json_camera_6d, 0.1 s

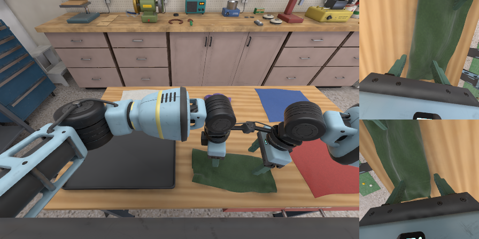R 256 139 474, -13 65 75, 19 -72 67, 74. L 126 122 490, 15 66 74, -18 75 -63, 64. Base. Head 0 49. Camera 1357, 0 -66 -75
{"right": {"position": [0.256, 0.139, 0.474], "rotation": [-0.972, -0.232, 0.029, 0.193, -0.722, 0.665], "gripper": 0.074}, "left": {"position": [0.126, 0.122, 0.490], "rotation": [0.972, 0.033, -0.231, -0.176, 0.755, -0.632], "gripper": 0.064}, "base": [0.000, 0.000, 0.000], "head": [-0.001, 0.849]}

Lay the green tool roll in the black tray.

{"right": {"position": [0.256, 0.142, 0.477], "rotation": [-0.972, -0.232, 0.029, 0.192, -0.721, 0.666], "gripper": 0.074}, "left": {"position": [0.126, 0.126, 0.492], "rotation": [0.972, 0.033, -0.231, -0.176, 0.755, -0.632], "gripper": 0.064}, "base": [0.000, 0.000, 0.000], "head": [-0.001, 0.849]}
